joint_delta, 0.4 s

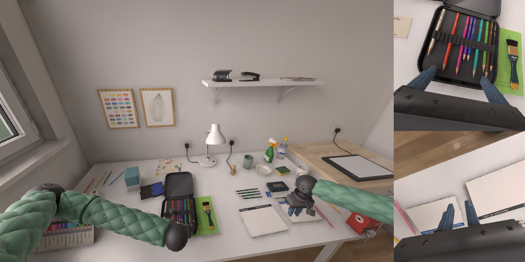R joints 69 66 -92 106 75 -72 -147, 689 -425 83, 1 0 -100, -17 99 0, 26. L joints 61 47 -104 132 17 -90 110, 544 157 51, 54 15 -83, 26 -97 0, 104. Torso joints 739. Base. Camera 150 10 790, 89 13 -43, 14 -99 0

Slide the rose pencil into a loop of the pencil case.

R506556492434544523381500 L497499497492501510497500 B500500500
